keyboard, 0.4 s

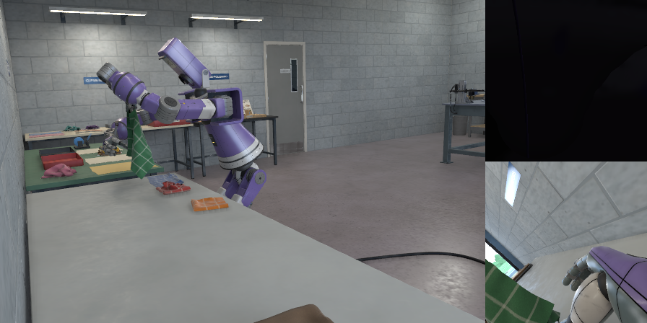R -604 255 1900, 81 27 -53, -55 1 -84, 56, tips 15 12 125, 21 83 126, 4 83 125, -13 84 122. L -514 74 1843, 6 97 23, -22 24 -95, 0, tips 15 -44 123, 22 -55 126, 4 -52 124, -13 -49 122. Base. Camera 1257, -1 18 98, 100 5 0

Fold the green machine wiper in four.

R> d10 r4 s23 q9 x1 thumb 0 -2 0 index 0 -1 0 middle 0 -1 0 ring 0 -1 0
